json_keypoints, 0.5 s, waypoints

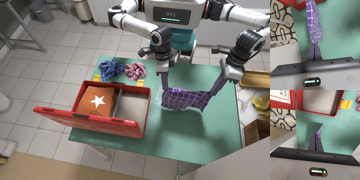R 559 61 241, 24 16 -96, -96 -11 -26, 2. L 537 273 242, 27 -15 -95, -96 -10 -26, 2. Base. Camera 979 109 932, -46 -23 -86, -29 95 -9
{"right": {"points": [530.6, 41.4, 355.9, 569.8, 62.1, 243.9, 548.8, 59.8, 238.2]}, "left": {"points": [504.3, 290.9, 356.0, 526.2, 272.2, 239.0, 547.3, 274.5, 244.7]}, "base": [0.0, 0.0, 0.000]}

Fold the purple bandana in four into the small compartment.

{"right": {"points": [528.0, 40.1, 360.3, 567.4, 60.3, 248.3, 546.3, 57.9, 242.6]}, "left": {"points": [499.9, 299.7, 359.8, 522.5, 282.1, 242.9, 541.7, 284.1, 248.0]}, "base": [0.1, -0.1, 0.000]}
